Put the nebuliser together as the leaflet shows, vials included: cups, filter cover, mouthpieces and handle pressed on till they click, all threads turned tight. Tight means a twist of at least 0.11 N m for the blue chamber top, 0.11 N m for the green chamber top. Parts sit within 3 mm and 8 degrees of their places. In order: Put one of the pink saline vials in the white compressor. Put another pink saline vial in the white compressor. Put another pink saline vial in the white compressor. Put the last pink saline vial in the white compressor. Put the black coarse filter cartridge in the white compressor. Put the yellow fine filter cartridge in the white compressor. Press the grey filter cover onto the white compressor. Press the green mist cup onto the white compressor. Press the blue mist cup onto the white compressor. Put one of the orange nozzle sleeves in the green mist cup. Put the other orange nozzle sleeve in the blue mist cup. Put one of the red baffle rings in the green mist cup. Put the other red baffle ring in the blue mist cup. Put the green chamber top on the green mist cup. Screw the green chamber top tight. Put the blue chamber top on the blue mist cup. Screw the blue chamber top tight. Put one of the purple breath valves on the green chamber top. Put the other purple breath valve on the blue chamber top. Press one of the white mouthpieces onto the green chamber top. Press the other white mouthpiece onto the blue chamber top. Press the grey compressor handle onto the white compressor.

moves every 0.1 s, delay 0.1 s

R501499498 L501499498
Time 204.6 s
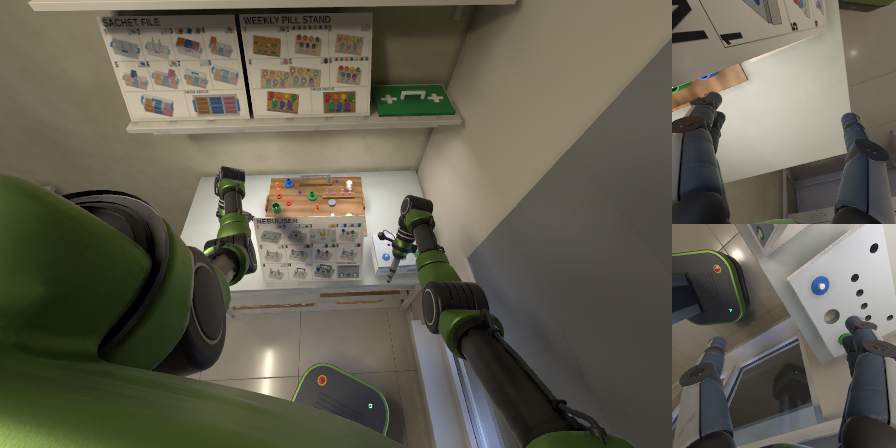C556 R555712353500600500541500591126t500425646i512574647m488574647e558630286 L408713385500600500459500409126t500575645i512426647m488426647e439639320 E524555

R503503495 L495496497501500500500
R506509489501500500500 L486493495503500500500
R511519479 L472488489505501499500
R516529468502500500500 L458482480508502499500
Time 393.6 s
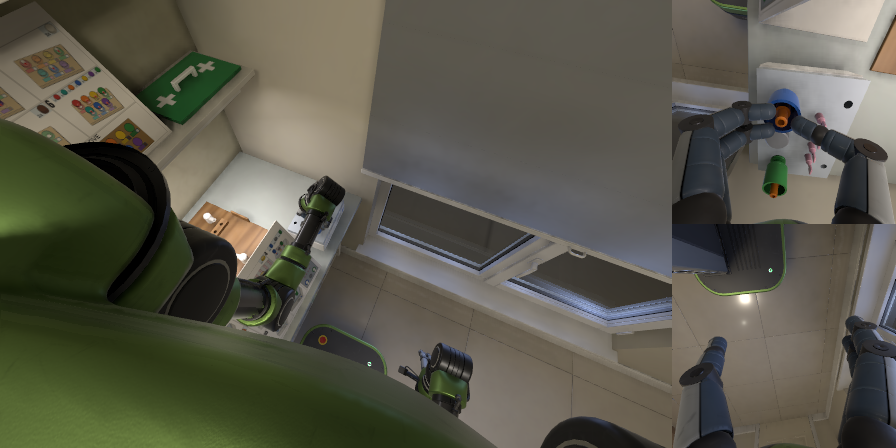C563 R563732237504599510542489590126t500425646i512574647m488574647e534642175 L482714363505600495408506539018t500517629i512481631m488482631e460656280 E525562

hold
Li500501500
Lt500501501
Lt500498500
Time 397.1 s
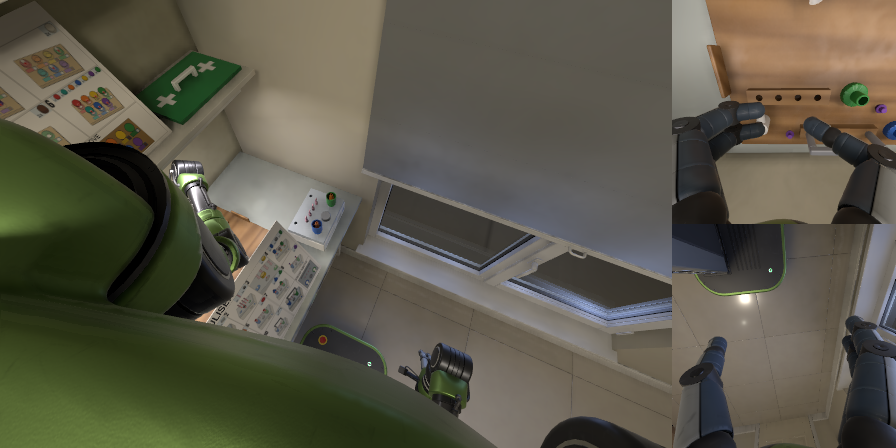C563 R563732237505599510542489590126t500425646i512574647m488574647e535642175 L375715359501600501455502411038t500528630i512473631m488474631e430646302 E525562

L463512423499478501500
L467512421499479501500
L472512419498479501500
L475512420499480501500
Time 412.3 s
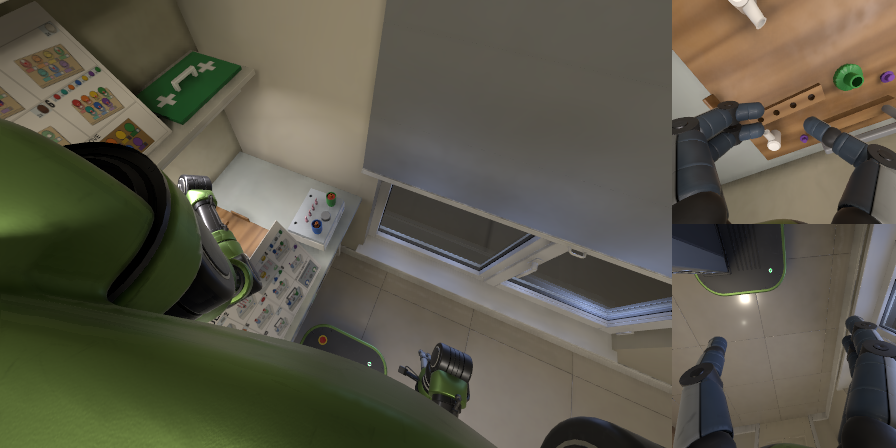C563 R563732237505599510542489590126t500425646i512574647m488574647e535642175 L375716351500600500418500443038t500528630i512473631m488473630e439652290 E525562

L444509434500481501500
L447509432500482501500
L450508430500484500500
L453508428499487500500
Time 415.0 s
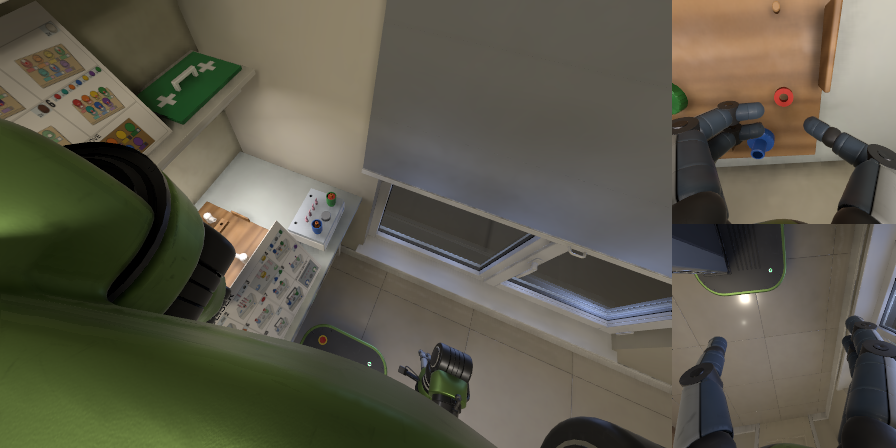C563 R563732237505599510542489590126t500425646i512574647m488574647e535642175 L337731296499600500442500418038t500528630i512473631m488473630e424651280 E525562

L501507499
L501514499
L501522499500500499500
L500526500
L501529500
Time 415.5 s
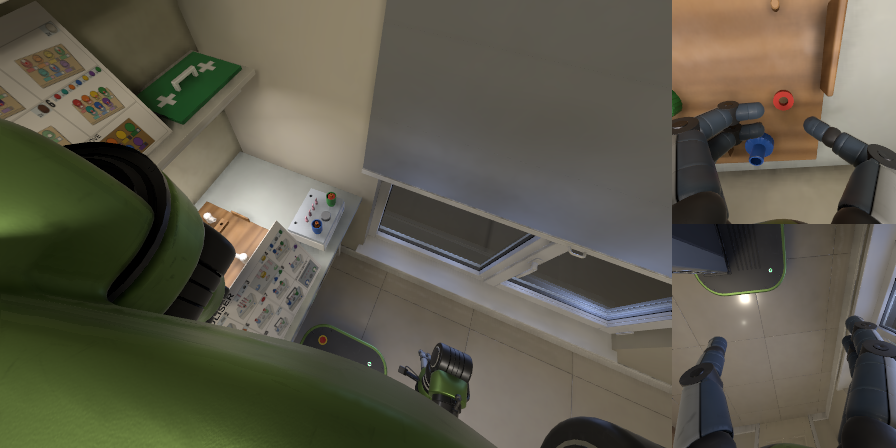C563 R563732237505599510542489590126t500425646i512574647m488574647e535642175 L337736296500600500442500418038t500528630i512473631m488473630e422649281 E525562

L501528500
L501524499
L501519500
L501512499
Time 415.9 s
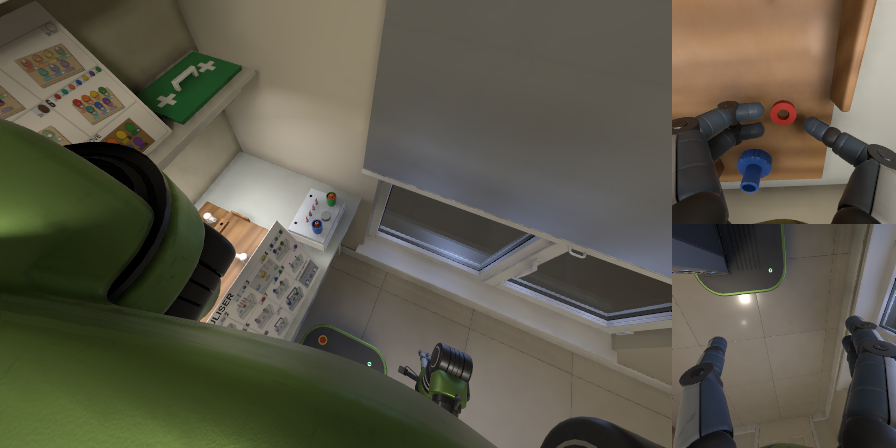C563 R563732237505599510542489590126t500425646i512574647m488574647e535642175 L337745296501600500442500418038t500528630i512473631m488473630e417647283 E525562

hold
hold
Lt500496500i500504500m500504500
Lt500492500i500508500m500507500
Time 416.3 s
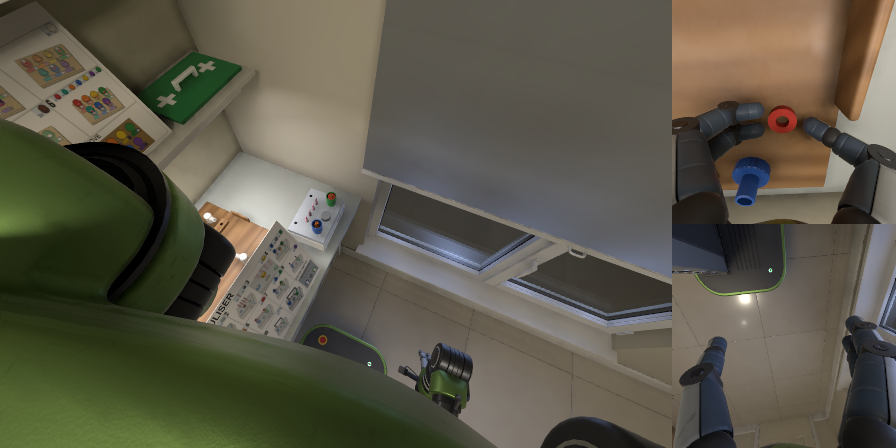C562 R563732237505599510542489590126t500425646i512574647m488574647e535642175 L337747296500600500442500418038t500528629i512473631m488473630e415646284 E525562

Lt500498500i500502500m500502500
Lt500497499i500502499m500502499
L502501500500500500500t500497499i500502499m500502499
L502500500
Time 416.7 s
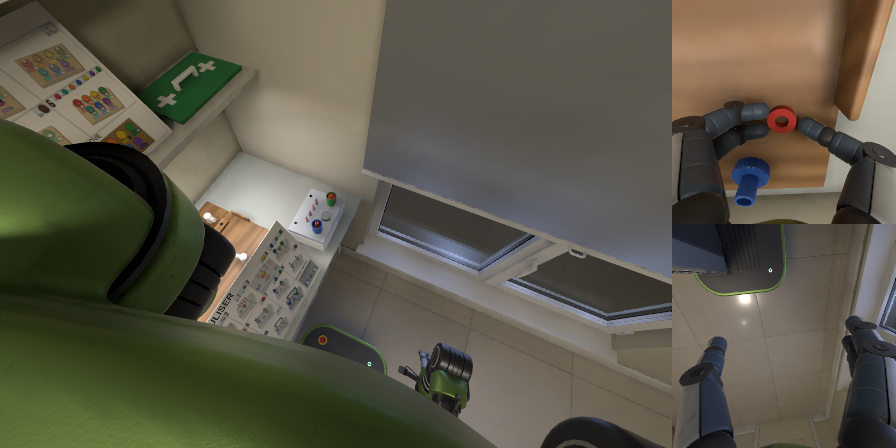C562 R563732237505599510542489590126t500425646i512574647m488574647e535642175 L337747296500600500442500418028t500523628i512477630m488477630e415646284 E525562

Lt500498500
Lt500499500m500502500
Li500502500
Lt500499500
Lm500501500
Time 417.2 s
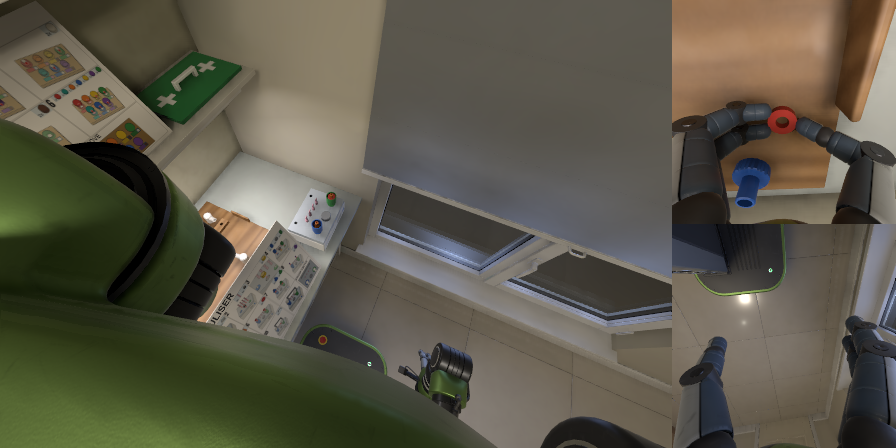C563 R563732237505599510542489590126t500425646i512574647m488574647e535642175 L337748296500600500442500418022t500520628i512480630m488481630e416646284 E525562

hold
Lt500499500m500501500
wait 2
L501492500t500498500
L501483501499500499500i500502500
L503471507498500497500m500501500
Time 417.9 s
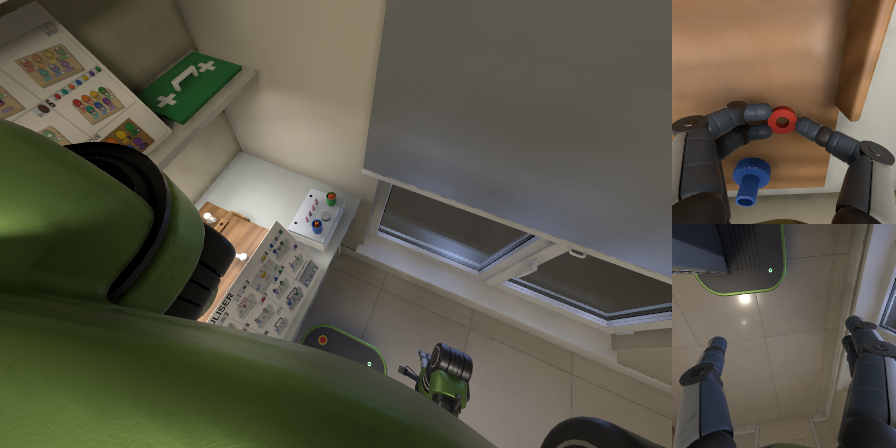C563 R563732237505599510542489590126t500425646i512574647m488574647e535642175 L337746296500600500442500418022t500519628i512480630m488481630e417647283 E525562

L507463515496501495500
L516462531494502491500m500502500
L525466547492503489500i500502499
L533473560491505488500
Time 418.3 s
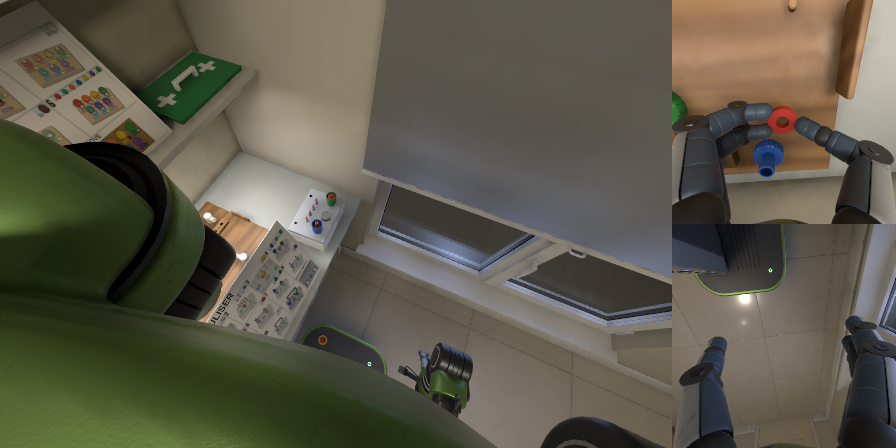C562 R563732237505599510542489590126t500425646i512574647m488574647e535642175 L341735304508599494441500419021t500519628i512481630m488482630e419647286 E525562

L540480566492507490500t500498500
L546484568494509493500
L551487567495510495500i500502499
L555488565496511497500t500497499
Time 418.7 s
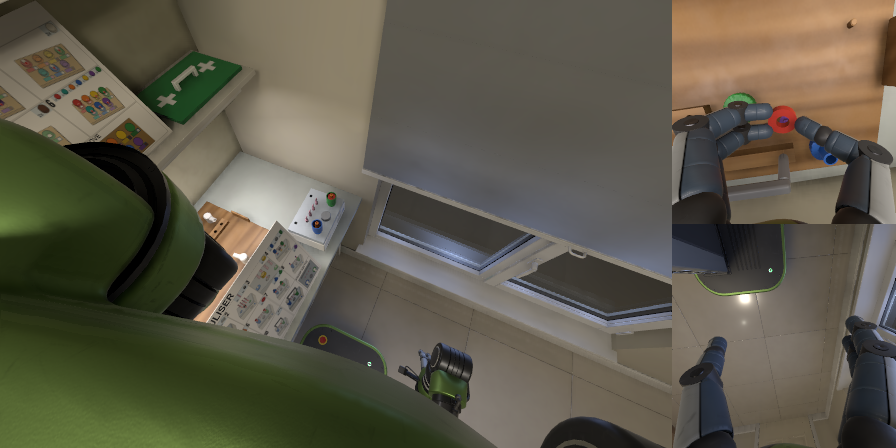C563 R563732237505599510542489590126t500425646i512574647m488574647e535642175 L355729325515598484434499425021t500519629i512481630m488482630e422646296 E525562

L557488563498511498500
L559487561499513499500i500503500
L560485559501514500500
L561481557502516501500
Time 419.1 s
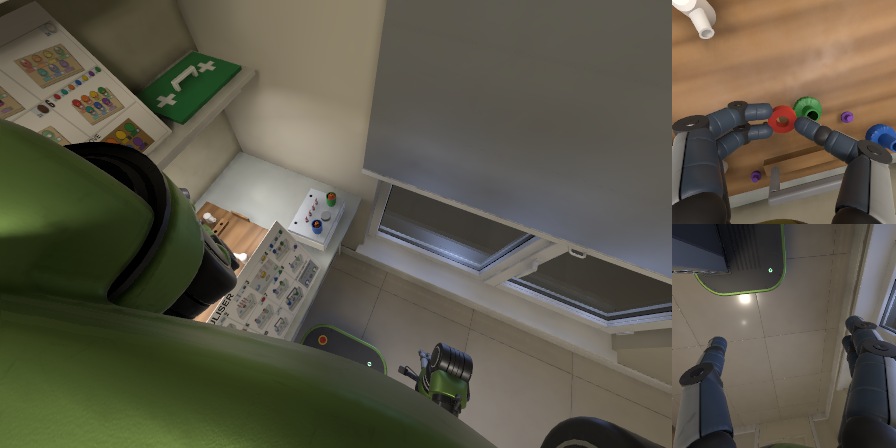C563 R563732237505599510542489590126t500425646i512574647m488574647e535642175 L373725345514597480424497435020t500519629i512481631m488482630e429646302 E525562

L562477554503517502500
L562472551505519503500
L563468547506520503500
L565465542506521502500
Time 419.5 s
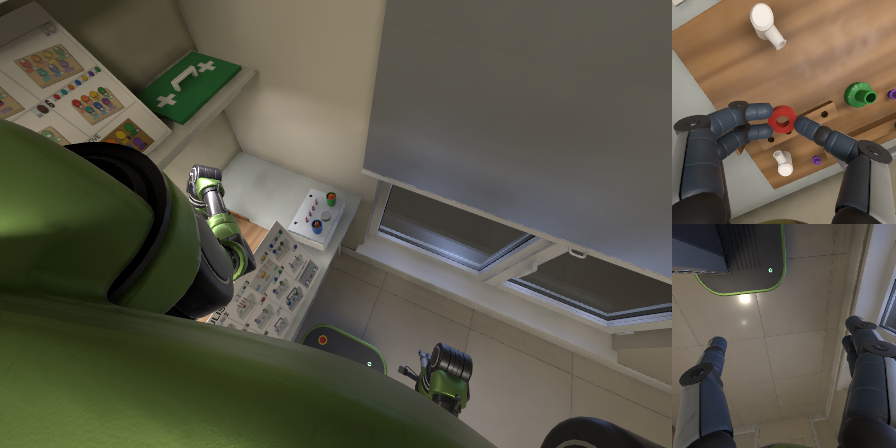C563 R563732237505599510542489590126t500425646i512574647m488574647e535642175 L393717362506598482412497452020t500519629i512481631m488482630e440648303 E525562

L568464537506521501500
L572467530505522500500
L575470524504522500500
L579475516502522499500
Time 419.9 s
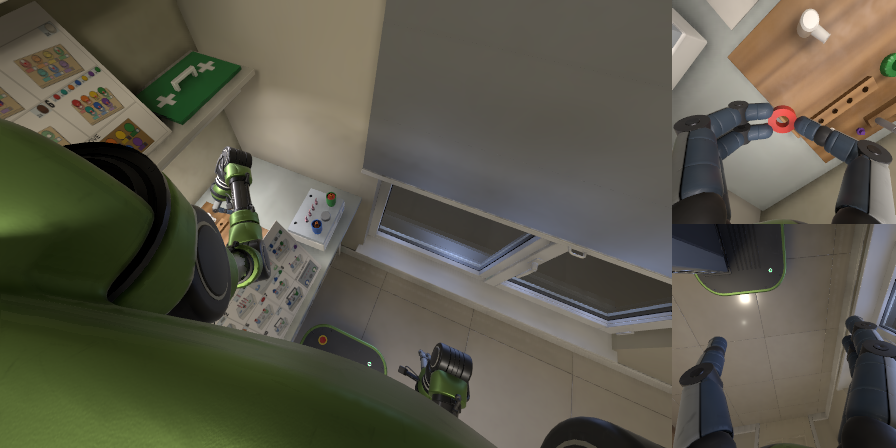C563 R563732237505599510542489590126t500425646i512574647m488574647e535642175 L415706373501599487403498474020t500519629i512481631m488482630e449651301 E525562

L581478510502522499500
L583483502502522499500
L583486496502522499500
L583490489503522498500
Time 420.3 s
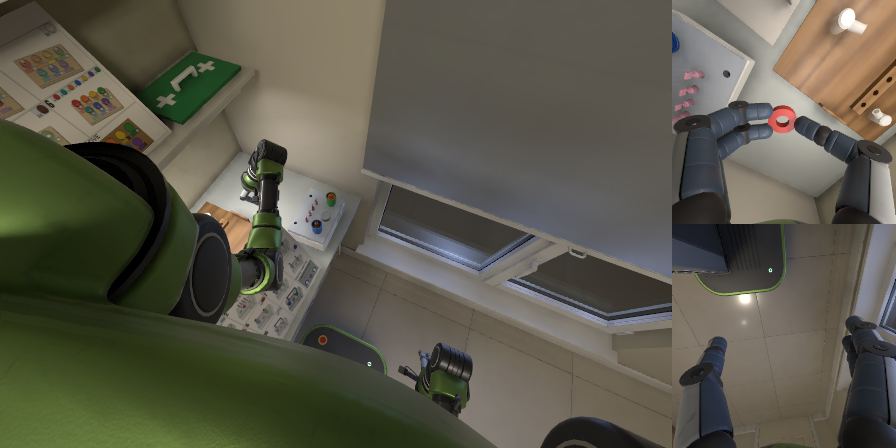C563 R563732237505599510542489590126t500425646i512574647m488574647e535642175 L441700376498599489400498499020t500519629i512481631m488482630e457652296 E525562

L582493484504522498500
L579498478505522498500
L574502474506521498500
L564508473506519497500
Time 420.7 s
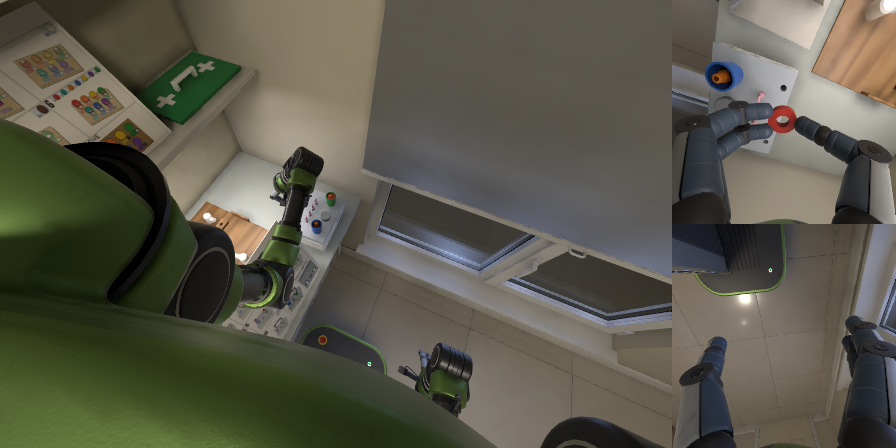C563 R563732237505599510542489590126t500425646i512574647m488574647e534642175 L467699370497600495403498523020t500519629i512481631m488482630e461655287 E525562

L552513474505516497500
L537519480504512497500
L523523486
L512523492501504498500
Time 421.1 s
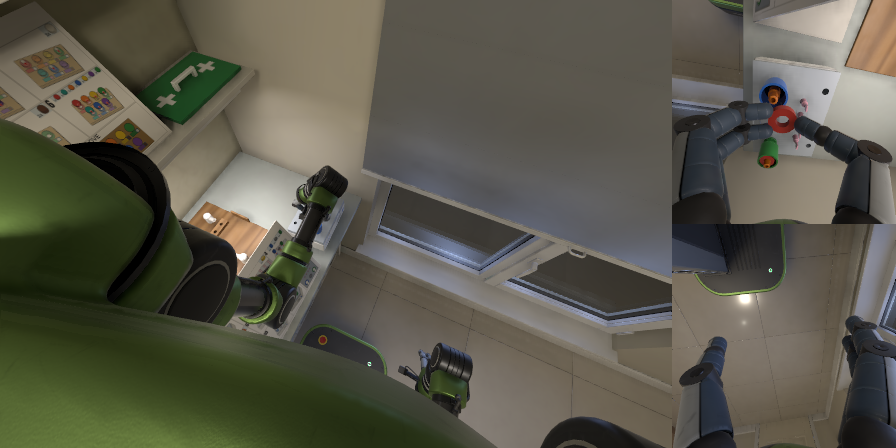C563 R563732237504599510542489590126t500425646i512574647m488574647e534642175 L481704364499600500407499537020t500519629i512481631m488482630e461656280 E525562

L505519496
L502513498
hold
L500503499
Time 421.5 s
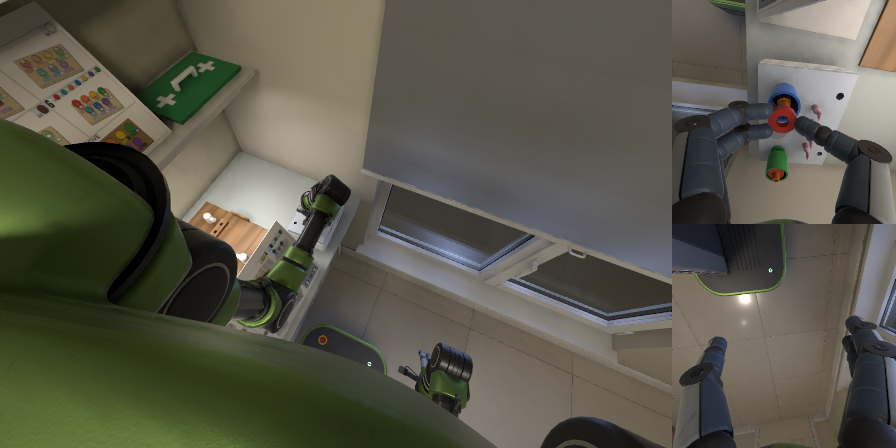C563 R563732237504599510542489590126t500425646i512574647m488574647e534642175 L483709363500600500408500539020t500519629i512481631m488482630e461656279 E525562

hold
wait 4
L499499499
L498500499
hold
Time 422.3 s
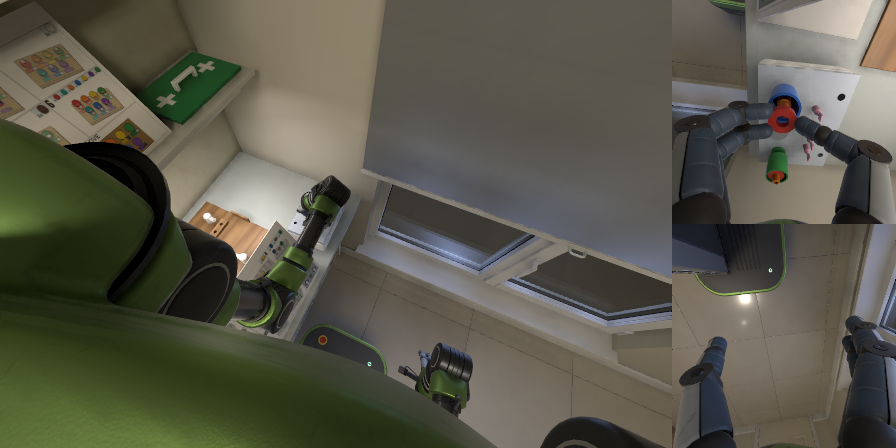C563 R563732237504599510542489590126t500425646i512574647m488574647e534642175 L483710363500600500408500539020t500519629i512481631m488482630e461656279 E525562

L499500499
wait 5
Lt500497498i500503498m500501501
L499500499501500501500
L499502499
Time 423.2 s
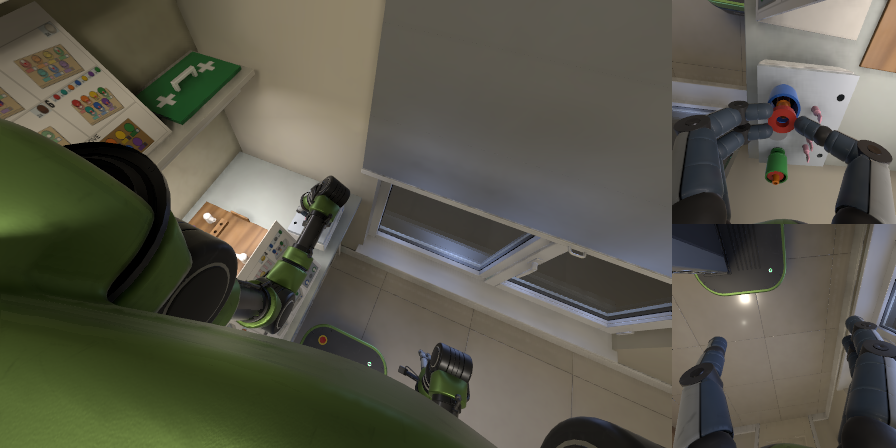C563 R563732237504599510542489590126t500425646i512574647m488574647e534642175 L482710363500600500408500539020t500519629i512481631m488482631e461656278 E525562

L499504499
L500505499
L500506499
L500506500
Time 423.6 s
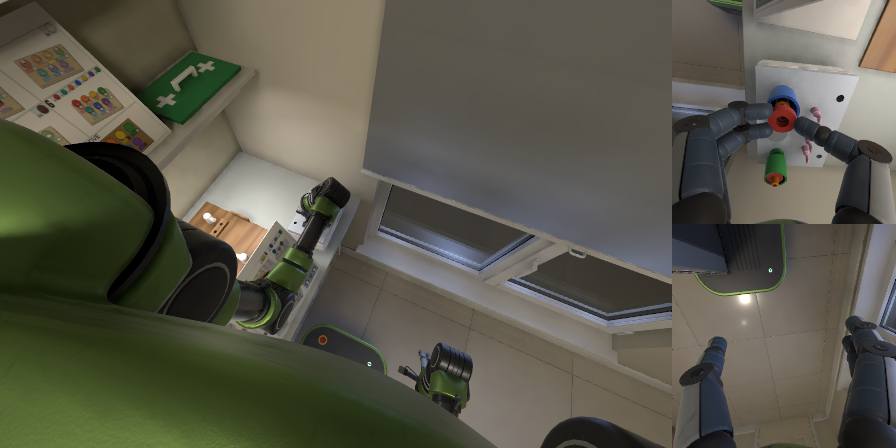C563 R563732237504599510542489590126t500425646i512574647m488574647e534642175 L482711363499600501408499539020t500518628i512481631m488482631e460656278 E525562

L500505500
L500504500
L500504499
hold
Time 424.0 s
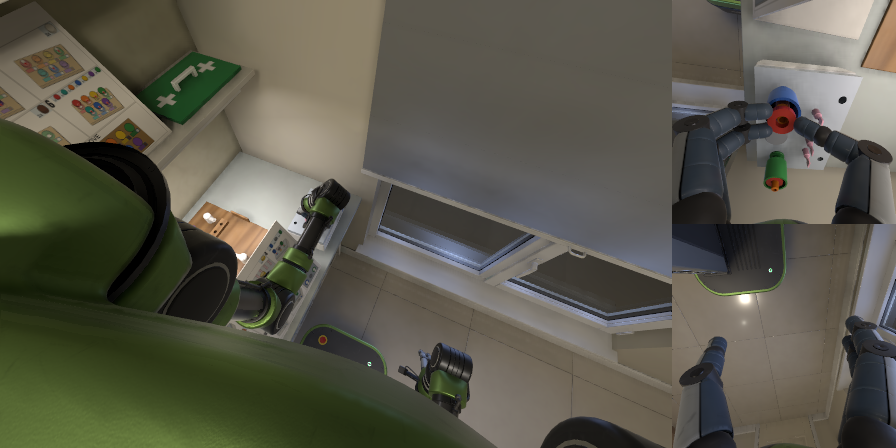C563 R563732237504599510542489590126t500425646i512574647m488574647e534642175 L482713363499600501408499539020t500518628i512481631m488482631e461656278 E525562

Lm500502499
hold
hold
Lt500499500i500503499
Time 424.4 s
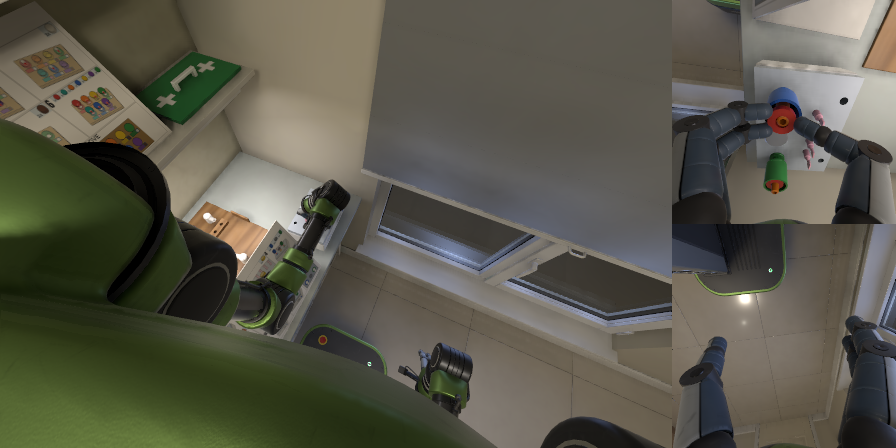C563 R563732237504599510542489590126t500425646i512574647m488574647e534642175 L482713362499600501408499539020t500518628i512481630m488482631e460656278 E525562

Li500501500m500501500
Lt500501500i500499500m500499500
Lt500502500i500497500m500497500
Lt500504500i500496500m500496500
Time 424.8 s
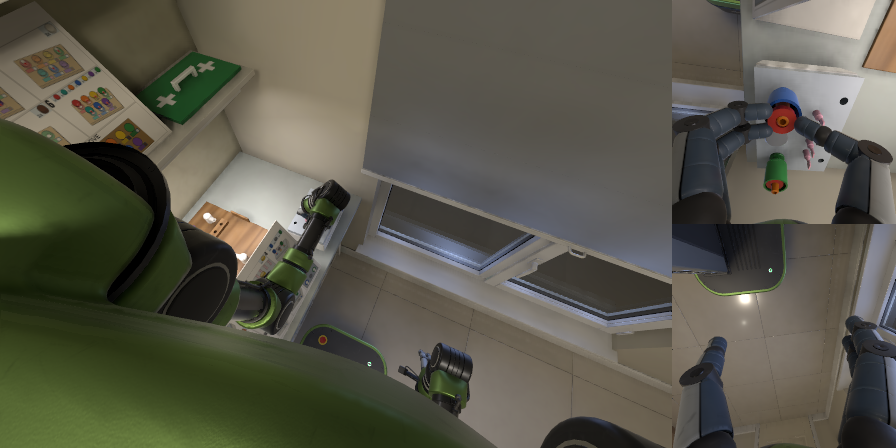C563 R563732237504599510542489590126t500425646i512574647m488574647e534642175 L482713362499600501408499539022t500519629i512480631m488481631e460656278 E525562

Lm500496500
Lm500496500
Lt500502501
hold
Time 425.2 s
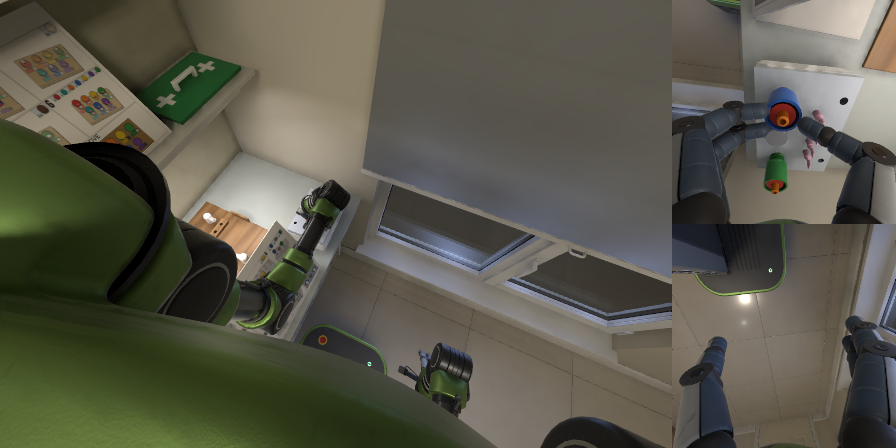C563 R563732237504599510542489590126t500425646i512574647m488574647e534642175 L482713362499600501408499539029t500523629i512476631m488477631e460656278 E525562

Lm500500499
Lt500501500
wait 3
Lt500501501m500500501
Lt500508508i500493507m500493507
Lt500524516i500477515m500477515
Lt500540516i500465516m500465516
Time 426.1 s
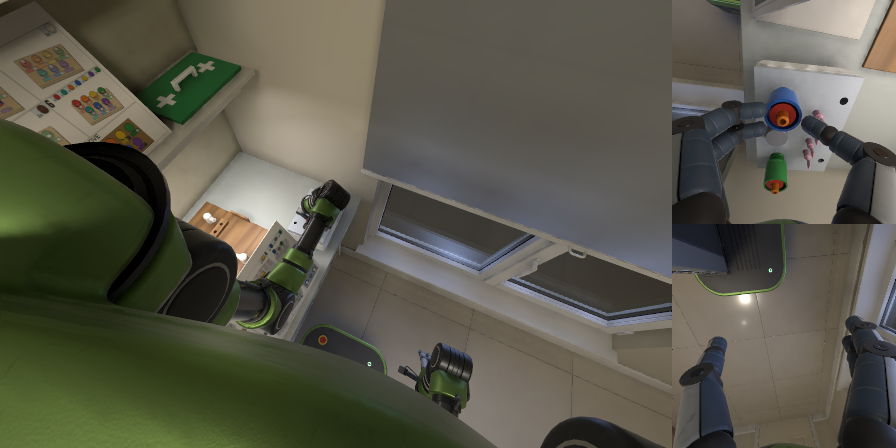C563 R563732237504599510542489590126t500425646i512574647m488574647e534642175 L482713362499600501408499539048t500533637i512468638m488469638e460656278 E525562

Lt500541508i500462509m500462509
Lt500527501
Lt500514498i500485499m500484499
Lt500505499i500492499m500492499
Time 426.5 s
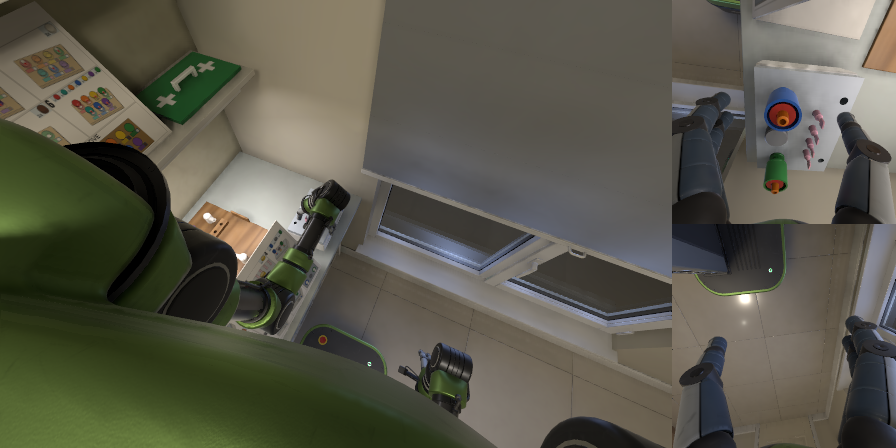C563 R563732237504599510542489590126t500425646i512574647m488574647e534642175 L482713362499600501408499539125t500573646i512431647m488431647e460656278 E525562

Lm500495499
L500498500
L500490500
L499481501500500501500
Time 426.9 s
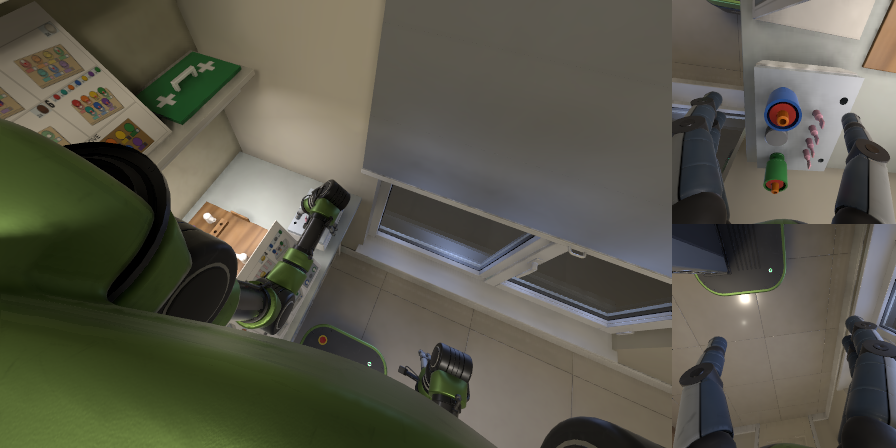C563 R563732237504599510542489590126t500425646i512574647m488574647e534642175 L482713363499600501408499539126t500575645i512426647m488426647e461656278 E525562

L497474504498499502500
L492471508496498503500
L479474514494495503500
L464478518493492504500t500494500i500505500m500505500
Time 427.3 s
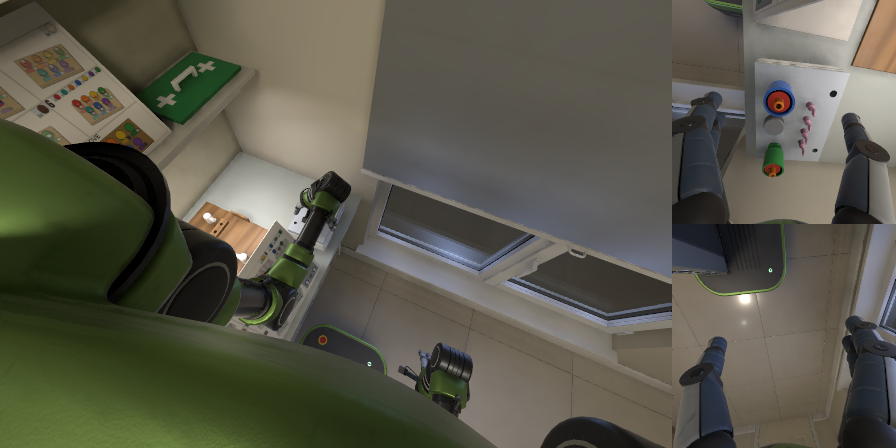C563 R563732237504599510542489590126t500425646i512574647m488574647e534642175 L480704365497600497407498537126t500575645i512426647m488426646e462656282 E525562

L447480518493488503500t500487500i500512500m500512500
L433480516494486503500t500488500m500512500
L423482510495484502500t500489500i500510500m500511500
L418486506497482502500t500489500i500511500m500511500
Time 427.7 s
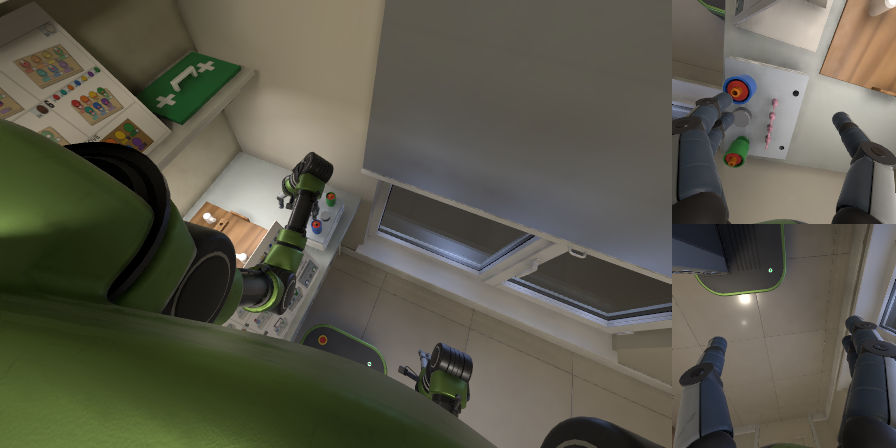C563 R563732237504599510542489590126t500425646i512574647m488574647e534642175 L461698370495599490403497524106t500562646i512438647m488439647e460654289 E525562

L416495502497479502500t500488500i500511500m500511500
L415504500497477502500t500489500i500511500m500511500
L416513497496476502500t500489500i500511500m500511500
L417521494495475502500t500489500i500511500m500512500
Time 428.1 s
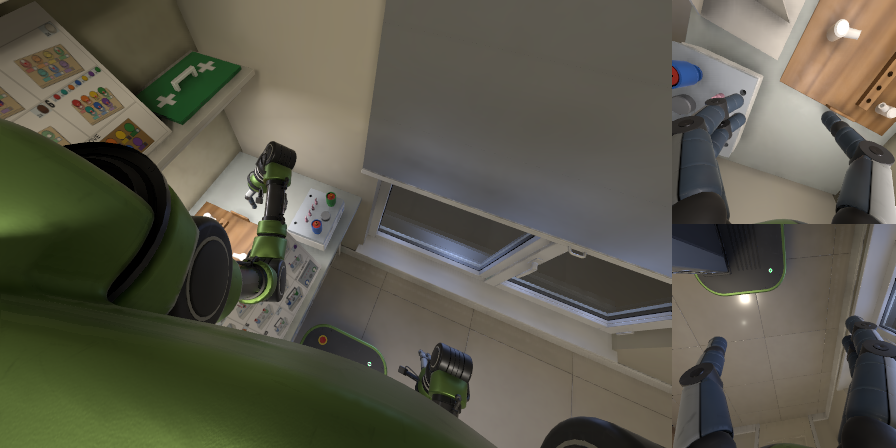C563 R563732237504599510542489590126t500425646i512574647m488574647e534642175 L434698371497599485400497500080t500549646i512451647m488452647e455653294 E525562

L419527490496473502500t500489500i500511500m500512500
L421530485497472502500t500499500i500501500m500501500
L423531479498470502500t500495499i500504499m500504499
L424530475500469502500t500499500i500500499m500501500
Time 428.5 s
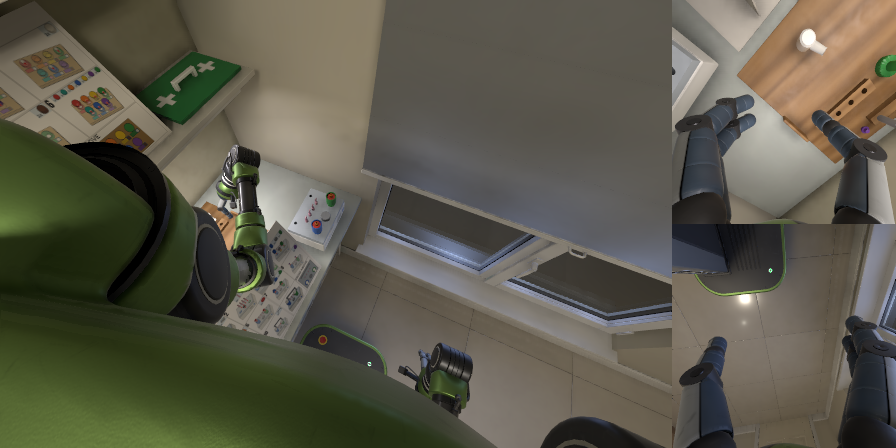C563 R563732237504599510542489590126t500425646i512574647m488574647e535642175 L409707367502598480405495470065t500541646i512459647m488460647e447650301 E525562

L425528468501467503500t500495500i500504500m500504500
L427525463503467504500t500498500i500503500
L429520457505467504500t500497500
L432514452507468505500t500494499i500504499m500504499
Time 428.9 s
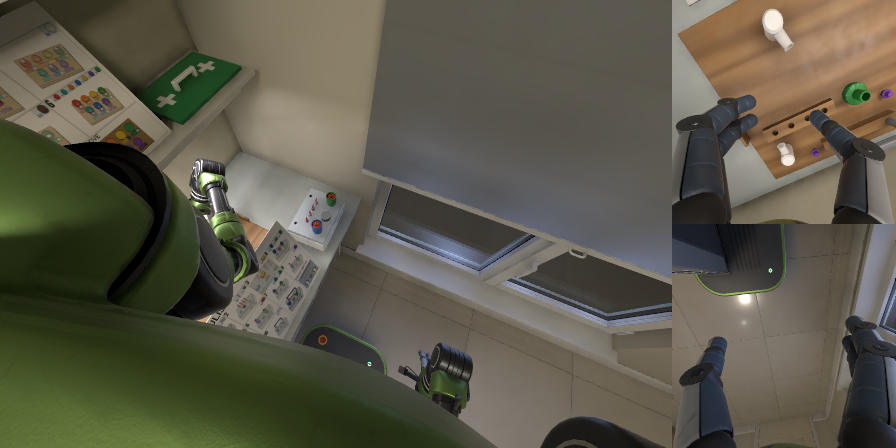C563 R563732237505599510542489590126t500425646i512574647m488574647e535642175 L385716357506598484422494437057t500537645i512463646m488463647e436648303 E525562

L437508449508470506500t500501500i500501500m500501500
L444505449509474507500t500502500
L453506453508478506500
L463509459507483506500m500499500
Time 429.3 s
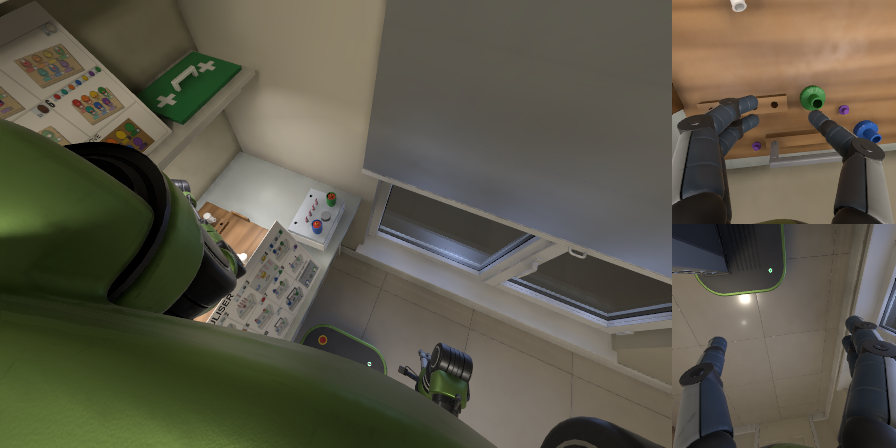C563 R563732237505599510542489590126t500425646i512574647m488574647e535642175 L365719342503600495446497416056t500537645i512463646m488464647e430649297 E525562

L475515470505488504500
L486519480503493503500
L493520489502496502500
L498517495
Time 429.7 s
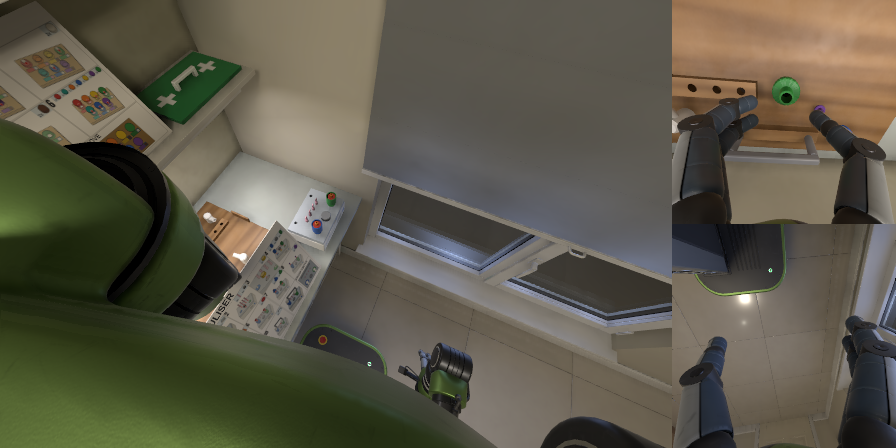C563 R563732237505599510542489590126t500425646i512574647m488574647e535642175 L359724334500600499455500411057t500537645i512463646m488464646e428649293 E525562

L500511498
hold
hold
L501500499
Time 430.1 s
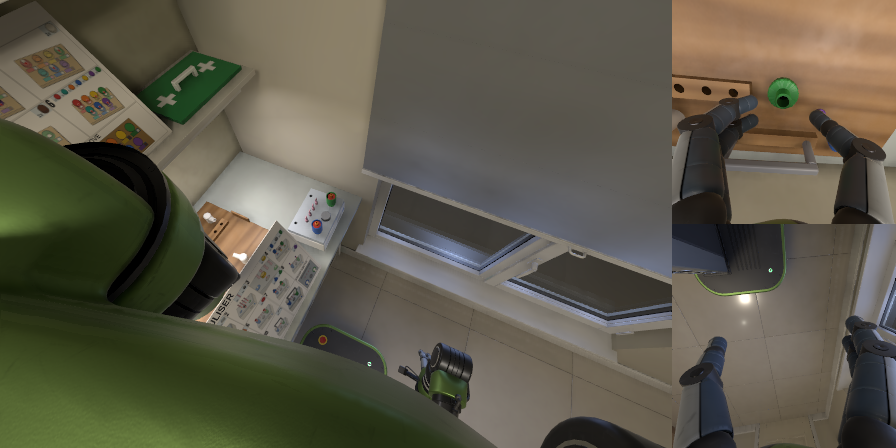C563 R563732237505599510542489590126t500425646i512574647m488574647e535642175 L358727334500600500456500410057t500537645i512463646m488464646e428649294 E525562

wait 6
L502499499
hold
hold
hold
